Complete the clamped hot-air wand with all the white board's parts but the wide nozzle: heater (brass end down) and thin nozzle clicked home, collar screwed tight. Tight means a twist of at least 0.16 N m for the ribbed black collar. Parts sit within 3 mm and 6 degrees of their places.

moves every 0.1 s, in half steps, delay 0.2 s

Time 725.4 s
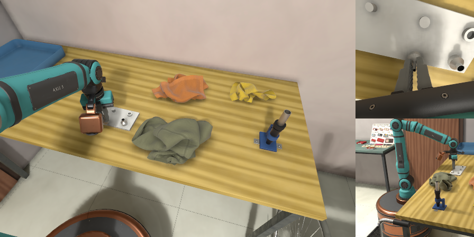C549 R420657381500600499598500520004

hold
R500480500
R500460500
R504430498
R511410495
R540404492
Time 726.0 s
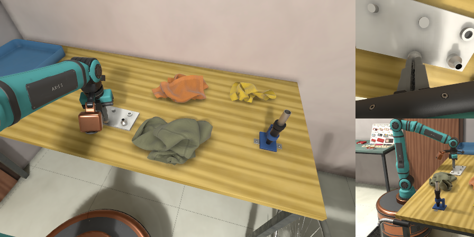C549 R421652381500600499598500520004

R573410488
R602424485
R614436482
R620448481
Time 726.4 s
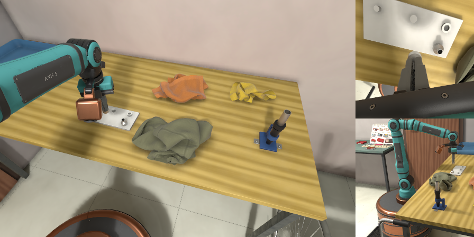C549 R427637380499600499598501520004

R622454481501500497500
R625458482
R626462479
R627464481
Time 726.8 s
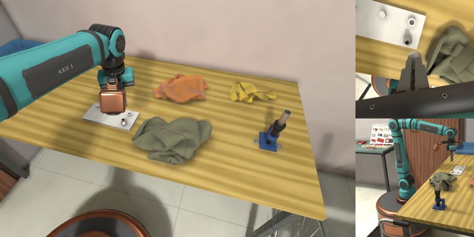C549 R449627377499600500598501520004

R628466480
R628470480
R628472480
R628472480
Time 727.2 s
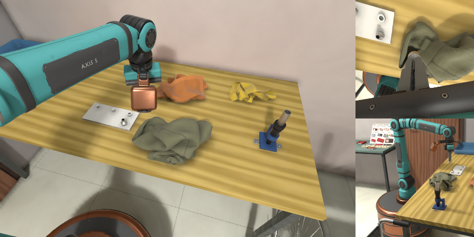C549 R472620374499600500598501520004

R628472480
R628474480
R628476480
R628478480
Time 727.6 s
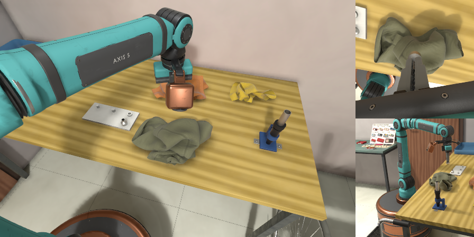C549 R499614370499600500598501520004

R628480480
R628480480
R630482479
R630482479
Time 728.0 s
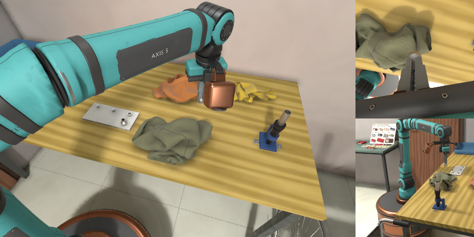C549 R520610367499600500598501520004

R628484480
R628486480
R628488480
R628490480
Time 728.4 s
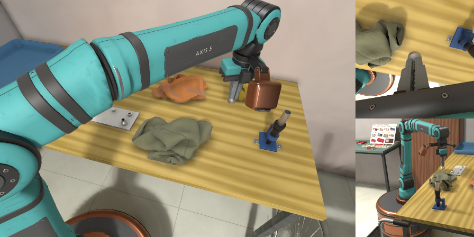C549 R548607363499600500598501520004

R627494481
R624500480
R616506481
R587514485
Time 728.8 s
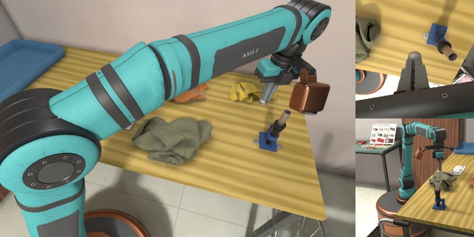C549 R572605359499600500598501520004

R554516490
R522510495
hold
R499498498
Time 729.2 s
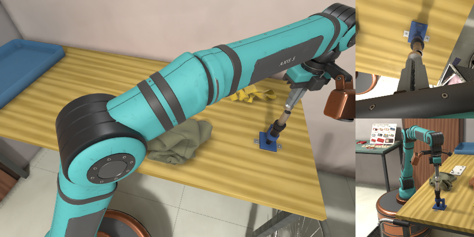C549 R587608357499600500598501520004

hold
hold
R497504499
R497512497
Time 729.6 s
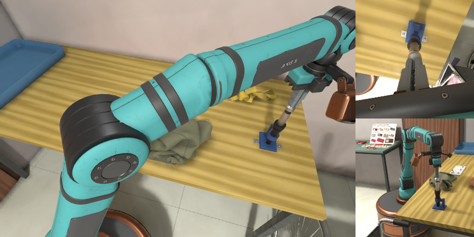C549 R588609357500600500598500520004

R497516497
R498514496
R499512498
R499512498
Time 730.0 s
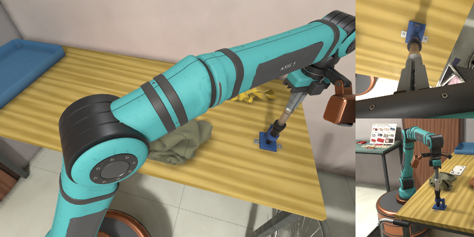C549 R588612357500600500598500520004

R497516499
R499518498
R500522500
R500522500
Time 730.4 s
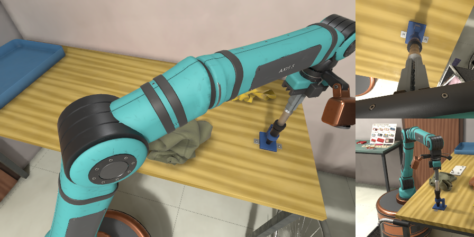C549 R588614357500600500598500520004

R500526500
R500528500
hold
hold
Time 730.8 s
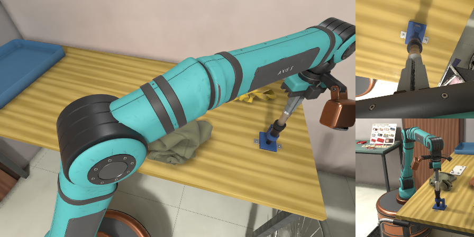C549 R588615357500600500598500520004

R500508500
R500496500
R500494500
hold
hold
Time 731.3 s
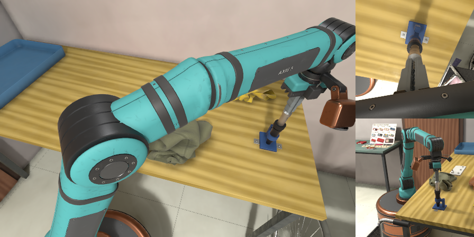C549 R588615357499600500598501520004

R499494498502500499532
hold
hold
R497496497
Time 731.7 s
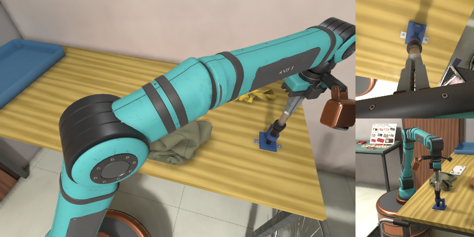C549 R588615357500600500598500520025

R497494497499500498524
R497480497
R497462499
R497430499
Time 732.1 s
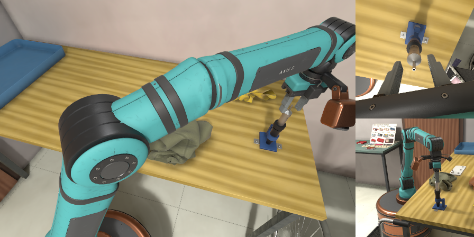C549 R588614357500600500598500520060

R497410499
R497414499
R497436499
R499466498
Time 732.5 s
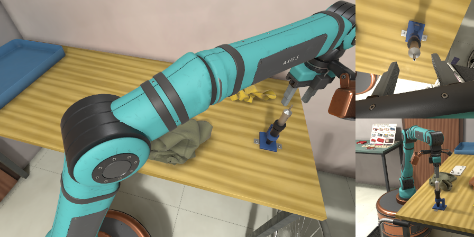C549 R588604357500600500598500520060

hold
hold
hold
hold
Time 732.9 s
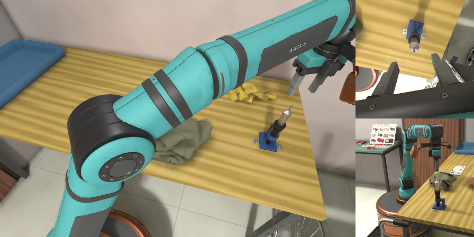C549 R588596357500600500598500520060

hold
R497496497
R495496498
hold
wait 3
